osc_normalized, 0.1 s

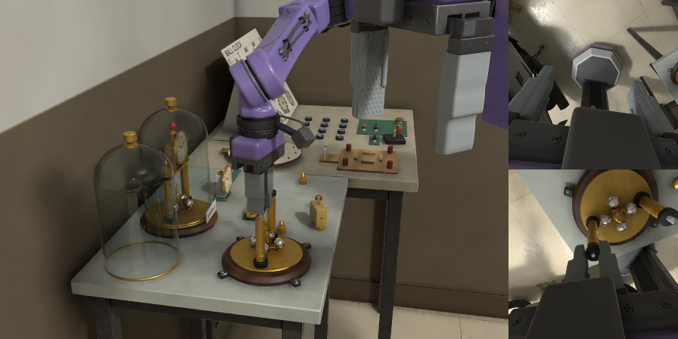R 451 -309 141, 0 0 -100, -81 -59 0, 17. L 531 125 414, 0 0 -100, 0 -100 0, 94. Base. Camera 836 473 551, -40 -84 -37, -90 44 -2

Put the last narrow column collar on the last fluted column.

[-0.001, 0.001, -0.014, 0.001, 0.003, 0.000, 0.39, 0.000, 0.000, 0.000, 0.000, 0.000, 0.000, -1.00, 0.000, 0.000, 0.000]
